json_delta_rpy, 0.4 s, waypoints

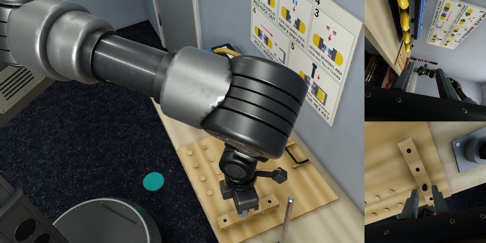R 188 -571 816, 0 0 -100, -74 -67 0, 27. L 409 -39 882, 13 -99 0, 0 0 100, 46. Camera -185 -747 1605, 52 43 -74, 51 -85 -13

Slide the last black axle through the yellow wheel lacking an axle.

{"right": {"position": {"x": -0.9, "y": 1.9, "z": -21.6}, "rotation": {"roll": 0.0, "pitch": 0.1, "yaw": 0.0}}, "left": {"position": {"x": 0.4, "y": 0.0, "z": -0.1}}}
